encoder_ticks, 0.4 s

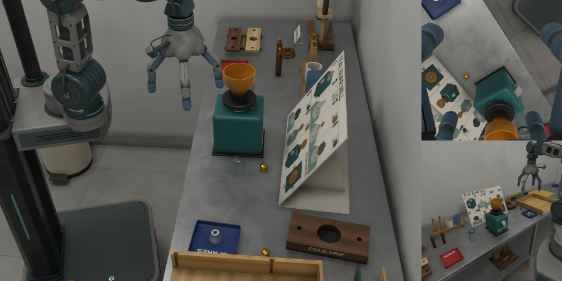R joints 68 -42 -4 92 4 91 -114, 391 -296 359, 0 0 -100, 11 99 0, 146, tips 0 -82 158, 83 0 158, 0 83 158, -83 0 158. Torso joints 583. Base. Camera 288 -1358 1057, 11 76 -64, 98 -17 -3
2826,1574,2006,3099,2090,3086,747,146,0,-82,158,83,0,158,0,83,158,-83,0,158,583,0,0,2048

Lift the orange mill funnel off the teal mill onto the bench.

2647,1573,2047,3070,2294,3074,1064,118,0,-70,157,67,0,158,0,67,158,-68,0,158,583,0,0,2048
